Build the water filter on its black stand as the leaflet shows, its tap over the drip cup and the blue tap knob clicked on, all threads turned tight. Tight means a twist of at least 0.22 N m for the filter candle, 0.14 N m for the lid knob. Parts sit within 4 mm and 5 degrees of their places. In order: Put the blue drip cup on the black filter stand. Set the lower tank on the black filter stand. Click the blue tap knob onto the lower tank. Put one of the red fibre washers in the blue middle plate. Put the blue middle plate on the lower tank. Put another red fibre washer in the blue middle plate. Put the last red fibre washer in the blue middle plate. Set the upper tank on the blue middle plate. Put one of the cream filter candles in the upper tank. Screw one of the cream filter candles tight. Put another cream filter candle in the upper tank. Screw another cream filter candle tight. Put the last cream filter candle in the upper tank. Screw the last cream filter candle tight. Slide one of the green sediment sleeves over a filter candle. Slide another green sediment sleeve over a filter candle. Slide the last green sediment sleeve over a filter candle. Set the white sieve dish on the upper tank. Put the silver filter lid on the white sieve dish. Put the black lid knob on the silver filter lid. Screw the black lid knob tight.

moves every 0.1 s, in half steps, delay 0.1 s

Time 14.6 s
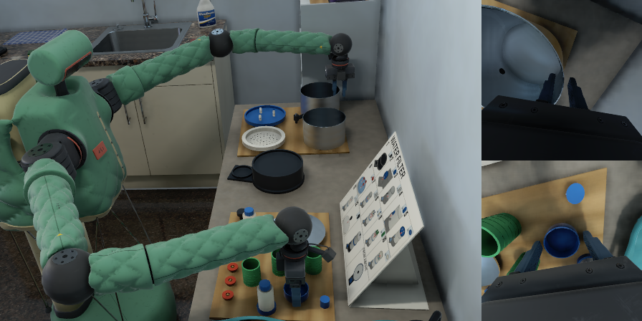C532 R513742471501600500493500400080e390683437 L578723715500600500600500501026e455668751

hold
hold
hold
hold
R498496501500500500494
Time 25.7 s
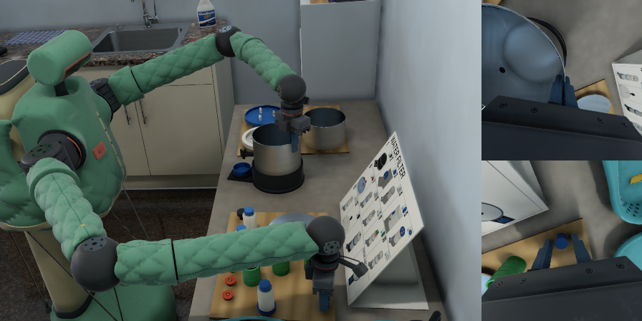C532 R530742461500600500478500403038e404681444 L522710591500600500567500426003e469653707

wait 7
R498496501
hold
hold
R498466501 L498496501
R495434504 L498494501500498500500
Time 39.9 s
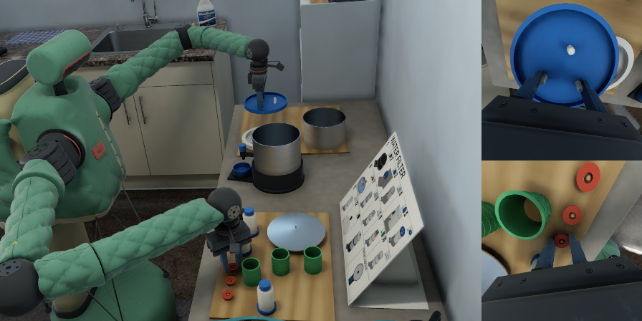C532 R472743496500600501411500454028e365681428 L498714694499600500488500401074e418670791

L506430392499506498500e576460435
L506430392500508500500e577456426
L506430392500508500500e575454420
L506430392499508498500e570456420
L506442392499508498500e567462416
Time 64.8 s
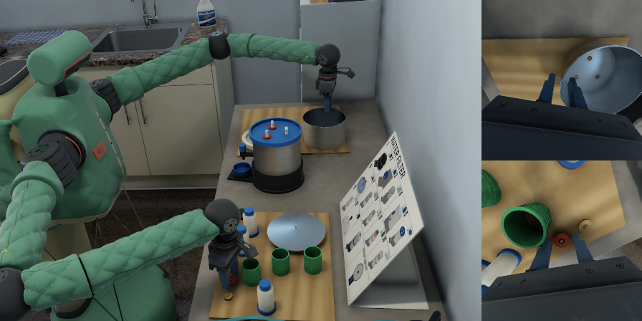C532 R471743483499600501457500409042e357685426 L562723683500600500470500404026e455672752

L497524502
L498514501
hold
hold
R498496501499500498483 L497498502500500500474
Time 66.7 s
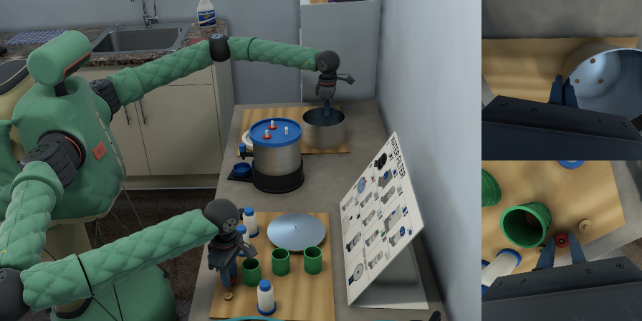C532 R470742484500600500457500409027e357685426 L562728684500600500471500404003e455674753

R501466504
R503432510
R507402525
R513388543e551460514
R526400571e578454524
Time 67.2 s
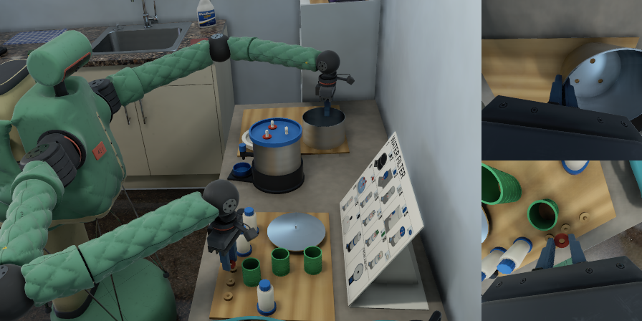C532 R472727487500600500457500409027e359682427 L562728684500600500471500404003e455674753

R535422596e600460532
R541444610e607460539
R542452619e611456547
R545456622500500500500e614458554
R543460620e609462558
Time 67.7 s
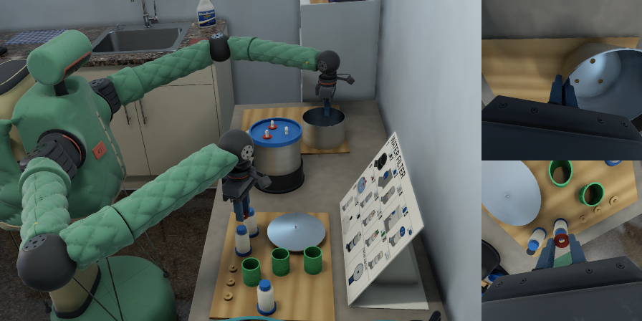C532 R484709517500600500457499410027e387668437 L562728684500600500470500405003e455674753

R543458620e611462567
R542458619e606466570
R542458619e602466575
R542458621e601464584
R543458620e595464589
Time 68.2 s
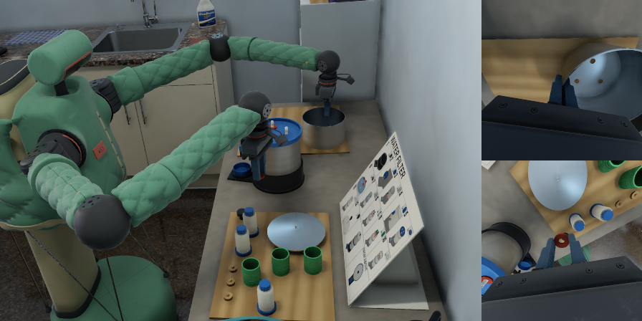C532 R495699546499600500457499410027e408659451 L562728684500600500470500404003e455674753

R543458620e595472596
R542462619e588476596
R545466622e586478603
R543472620e579478608
R542480619e575482612
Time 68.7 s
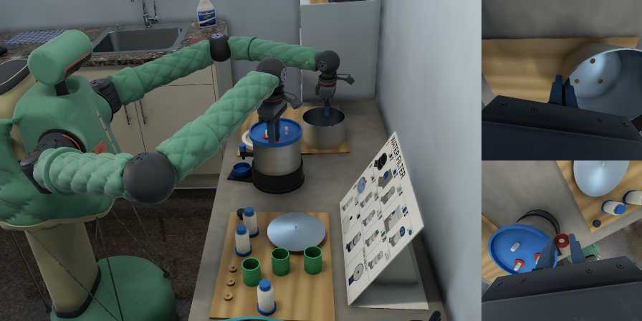C532 R509689583499600500457499410027e435648481 L562728684500600500470500404003e455674753

R539492608
R536502593
R523506560
R509502528
R500498507
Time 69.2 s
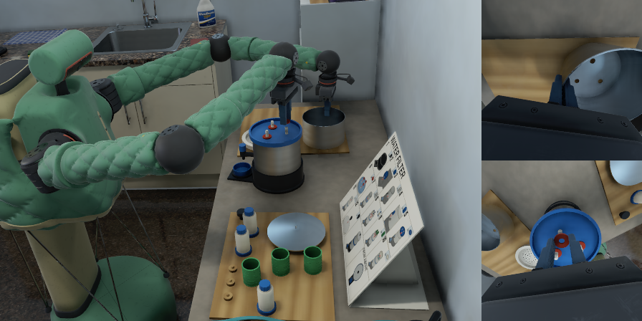C532 R517689603499600499457499410027e445646499 L562728684500600500470500405003e455674753

hold
hold
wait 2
R498498494
R497498492
hold
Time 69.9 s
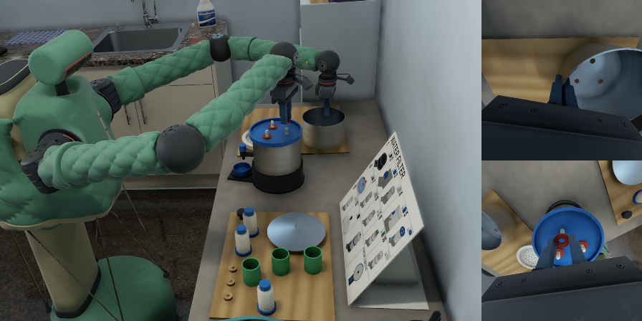C532 R517689604500600500457500409027e446646500 L562728684500600500471500404003e455674753

hold
hold
R499514498
R499530498
R499536498
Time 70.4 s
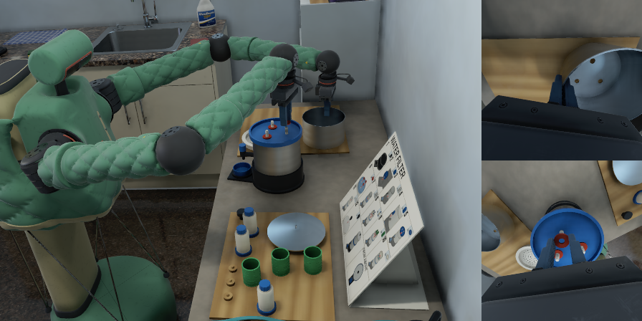C532 R517692603500600500457500410027e446647499 L562728684500600500471500404003e455674753

R499532498e509518506
R497528500e509518506
R496522498
R498514497
hold
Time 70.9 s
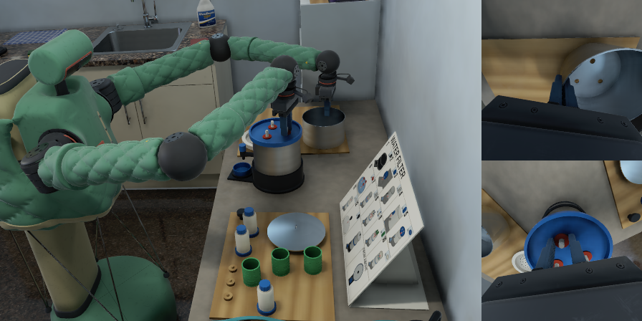C532 R517700603500600500457499410027e447651498 L562728684500600500470500404003e455674753

R497496500
hold
hold
hold
R499498498500500500511
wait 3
R496482498 L495482494
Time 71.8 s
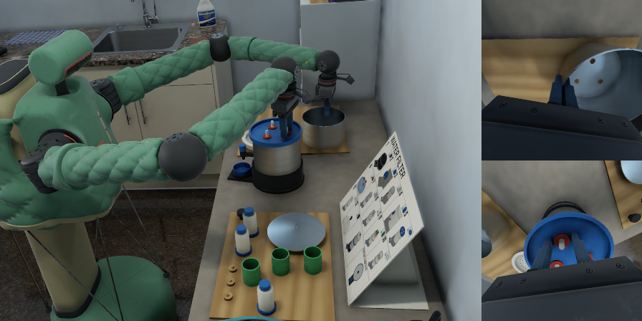C532 R517700603500600500457499410038e447651498 L562728684500600500470500404003e455674753

R496454498 L492452489500502500500
R493426490502498499500 L483416478499504498500
R486408475502494499500 L471388462497506500500e506460478
R473424448500492500500 L463376451498508501500e508454471
R458462414500490500500 L462376446500508500500e512456466
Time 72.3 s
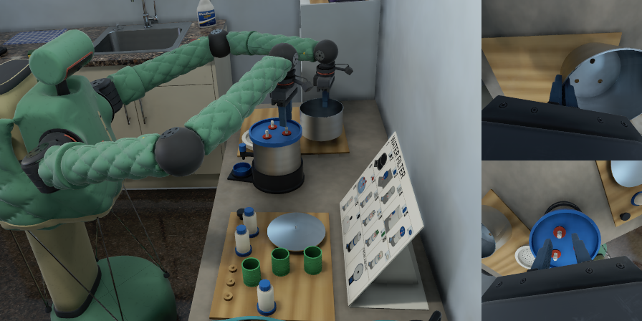C532 R516684600500600500460500408038e442644494 L558710679500600500467500406003e454664752

R449494390500488500503 L462380443500508500500e512458463
R447508384500488500500e446526413 L465382444498508501500e510454460
R448518389500486500500e442528414 L458388441498510501500
R447530394500486500500 L448400431498510501500
R449546400498486501500 L439424416498510501500
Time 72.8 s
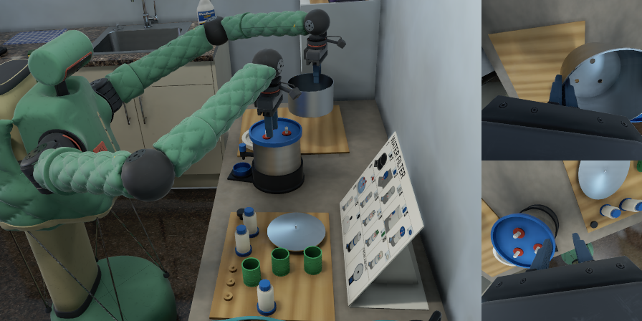C532 R503685571501600500471501404041e425650468 L547679663500600500459500409003e454650745

R453562402498486501500 L431454402498508501500
R458572409501486502500e444554432 L426480393500508500500
R458574411501486502500 L423492392500508500500
R457572417500486500500 L425502398498508501500e521494454
R460570420497486500500 L431516409497508502500e522502456
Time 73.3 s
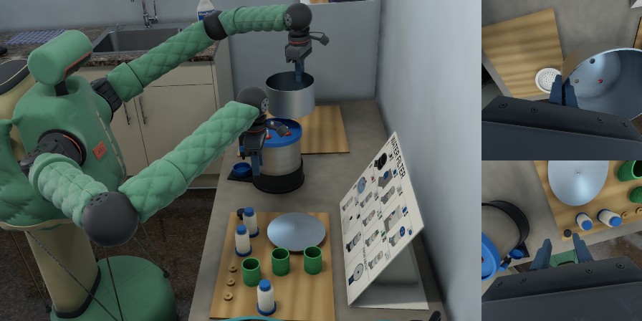C532 R492701548500600501483501401041e410661452 L530671639501600501452501412003e456645738

R468554439498490501500 L449520433498508501500e519510465
R478534461500494500500 L469516463e516512475
R488516481500496500500 L485508484
R495504496 L493500498
hold
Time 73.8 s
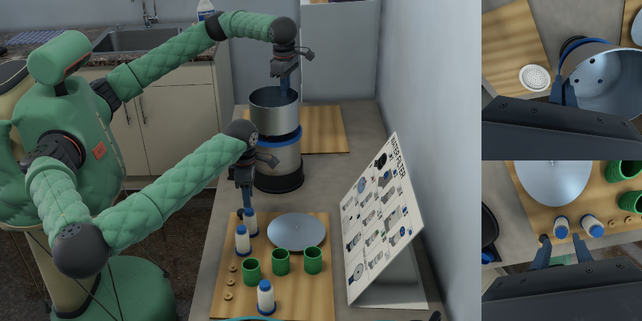C532 R485715533500600501492501400041e397670442 L519676623500600501448501415003e458645732

hold
hold
hold
L497496502497500502500
R499496506
